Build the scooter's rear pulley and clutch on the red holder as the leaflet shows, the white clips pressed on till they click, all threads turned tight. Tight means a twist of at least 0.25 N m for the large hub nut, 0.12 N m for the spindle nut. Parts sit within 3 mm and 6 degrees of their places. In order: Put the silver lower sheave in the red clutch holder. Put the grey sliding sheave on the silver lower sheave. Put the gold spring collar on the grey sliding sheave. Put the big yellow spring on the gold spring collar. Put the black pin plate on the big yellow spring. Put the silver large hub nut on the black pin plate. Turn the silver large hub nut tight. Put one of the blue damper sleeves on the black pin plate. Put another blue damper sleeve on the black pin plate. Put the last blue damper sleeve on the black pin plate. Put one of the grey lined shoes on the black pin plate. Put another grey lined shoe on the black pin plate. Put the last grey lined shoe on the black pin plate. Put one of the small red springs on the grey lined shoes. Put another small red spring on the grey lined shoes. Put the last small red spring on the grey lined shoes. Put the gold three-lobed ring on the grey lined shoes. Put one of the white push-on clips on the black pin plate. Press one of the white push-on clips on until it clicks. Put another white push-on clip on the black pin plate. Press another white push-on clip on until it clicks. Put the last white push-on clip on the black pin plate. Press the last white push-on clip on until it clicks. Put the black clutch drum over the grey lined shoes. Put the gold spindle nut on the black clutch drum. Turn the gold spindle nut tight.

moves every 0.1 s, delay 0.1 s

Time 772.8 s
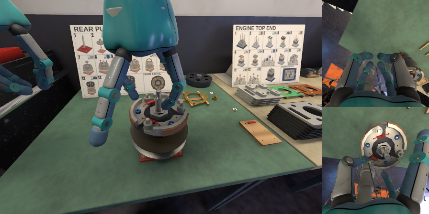C538 R495524289503600502590498457046t500470623i596500609m500529623r404500608e557446308 L443520294500600500496500600018t500515623i515500623m500484624r485500623e398419261 E491538

R523487506500496500500t500503499i499500501m500495499r501500501
R535496510500494500500t500500501i500500499m500502501r499500500
R544503512499493500500
R548507513499491501500i502500498m500502501
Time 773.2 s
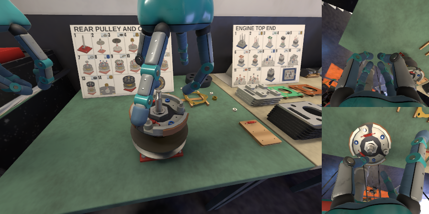C538 R507520292503600502593498464041t500472623i594500610m500527623r403500608e568443308 L443520294500600500496500600018t500515623i515500623m500484624r485500623e398419261 E491538

R547509514499489501500i502500498
R547511513499489500500i502500498
R547512513499489500500e548504486
R547513514499488501500
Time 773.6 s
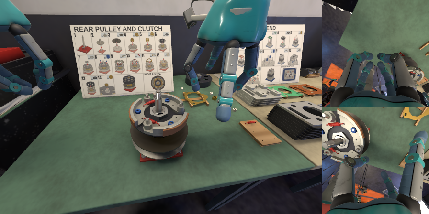C538 R527525299502600501598499479043t500472624i593500611m500528623r405500610e591446305 L443520294500600500496500600018t500515623i515500623m500484624r485500623e398419261 E491538

R547515513499487500500i502500498
R546517513499488500500
R545517513498488500500i502500498
R546517513499488500500i504500496
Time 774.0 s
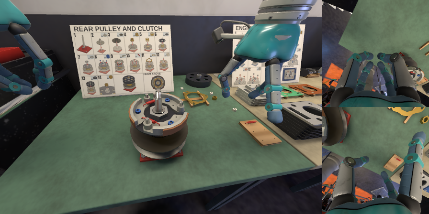C538 R548532305501600499600499497043t500472624i592500612m500528623r405500610e611449297 L443520294500600500496500600018t500515623i515500623m500484624r485500623e398419261 E491538

R545518513499489500500
R544519513499491500500e522504481
R540521511499492500500
R529523508500494500500
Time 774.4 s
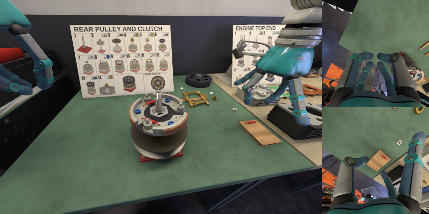C538 R567541311501600497599500512043t500472624i592500612m500528623r405500610e623453288 L443520294500600500496500600018t500515623i515500623m500484624r485500623e398419261 E491538

R519525505500495500500
R509522502
R503517500
R500509499
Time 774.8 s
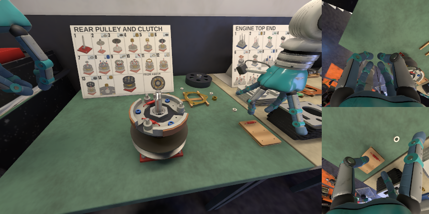C538 R574552313501600496598500518043t500472624i592500612m500528623r405500610e626457286 L443520294500600500496500600018t500515623i515500623m500484624r485500623e398419262 E491538

hold
hold
hold
hold
R499507500
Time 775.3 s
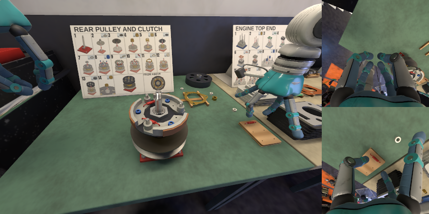C538 R574554313501600496598500518043t500472624i592500612m500528623r405500610e626459287 L443520294500600500496500600018t500515623i515500623m500484624r485500623e398419262 E491538

R499515500
R500517499499500500500
R501513499
R500510499
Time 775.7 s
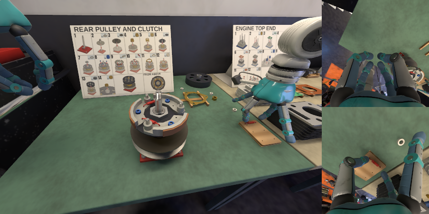C538 R574560313501600495598500518043t500472624i592500612m500528623r405500610e625462289 L443520294500600500496500600018t500515623i515500623m500484624r485500623e398419262 E491538

R500506499
R500503499
hold
hold
Rt500505500m500495500
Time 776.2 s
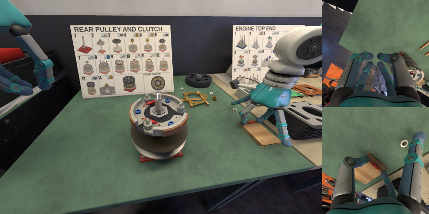C538 R574562313501600495598500518042t500472624i592500612m500528623r405500610e624464290 L443520294500600500496500600018t500515623i515500623m500484624r485500623e398419262 E491538

hold
Rm500495500
Rt500504498i504500497m500495498r499500499
Rt500506497i502500498m500491496r501500501
Ri499500500r503500502
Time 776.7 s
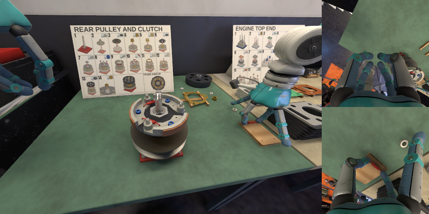C538 R574562313501600496598500518037t500475624i592500612m500526624r405500610e624464290 L443520294500600500496500600018t500515623i515500623m500484624r485500623e398419262 E491538

Rt500506498i497500502m500492498r504500503
Rt500505499i495500504m500493499
Rt500504499i495500504m500492498r505500504
Rt500505498i494500504m500491497r505500504
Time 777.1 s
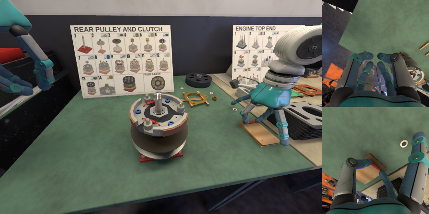C538 R574562313501600496598500518029t500479622i591500613m500522622r409500613e624464290 L443520294500600500496500600018t500515623i515500623m500484624r485500623e398419262 E491538

Rt500506498i494500504m500490496r506500504
Ri494500504m500489496r506500504
Ri494500503r505500503
R500499499i494500503r505500503
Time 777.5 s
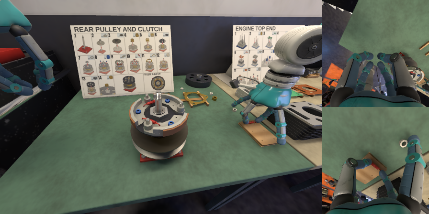C538 R574562313501600496598500518028t500480622i584500617m500522622r415500617e624464290 L443520294500600500496500600018t500515623i515500623m500484624r485500623e398419262 E491538

R500496499
R500493499i495500502r504500502
R500490500
R500483500
